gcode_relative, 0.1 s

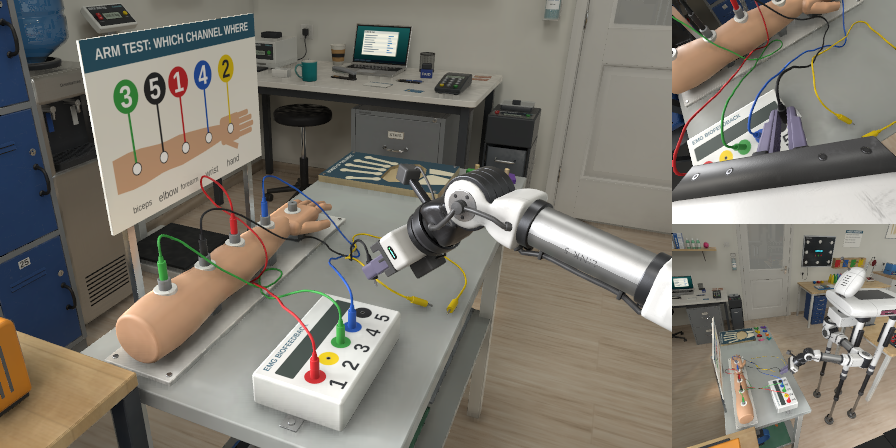R 689 258 124, 69 -18 -71, -24 -97 1, 11. Base. Camera 349 920 540, 48 -77 -42, -85 -53 0

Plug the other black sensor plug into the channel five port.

G91 G1 X0.4 Y1.9 Z-3.0 A-0.3 B-2.6 C3.2 S0.0
